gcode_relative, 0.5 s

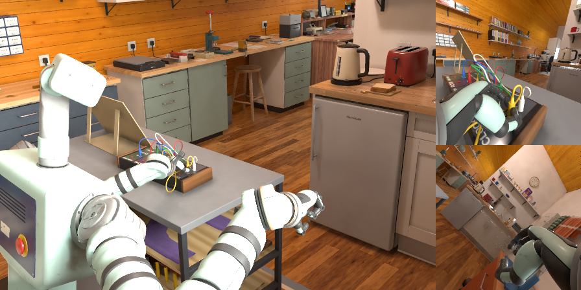R 388 -461 251, 50 1 -87, 87 0 50, 12, tips 14 22 90, 14 56 91, 6 37 62. L 671 275 62, 77 -19 -60, -34 -93 -14, 1, tips 20 -28 91, 16 -46 92, 6 -38 53. Base. Camera -330 -948 748, 64 68 -35, 72 -70 -4

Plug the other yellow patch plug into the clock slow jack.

T1 G91 G1 X-0.4 Y-0.1 Z0.2 A0.0 B0.0 C0.0 S12.6
T2 G91 G1 X0.1 Y-0.7 Z-7.0 A0.0 B0.0 C0.0 S0.6
